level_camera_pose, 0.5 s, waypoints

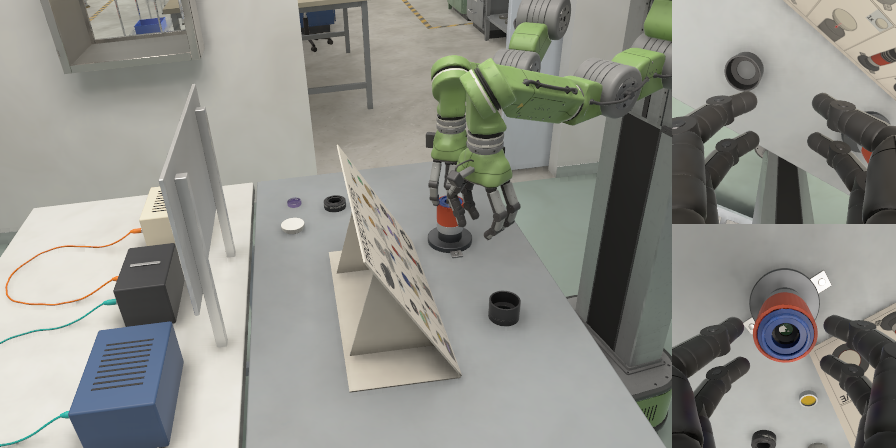R 194 651 1148, 0 100 -1, -44 -1 -90, 61, tips 19 -39 146, 18 39 146, -18 39 146, -18 -38 146. L 215 593 928, 1 100 1, -65 0 76, 42, tips 18 29 147, 18 -29 147, -18 -29 146, -18 29 147. Base. Camera 1625, -4 53 85, 100 8 0
R548663537500600499456499410061t500500500i500500500m500500500r500500500 L554648482501600501435500576042t500500500i500500500m500500500r500500500 B500500500

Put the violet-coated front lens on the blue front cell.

R538656565499600499458499409047t500505500i500494500m500494500r500506500
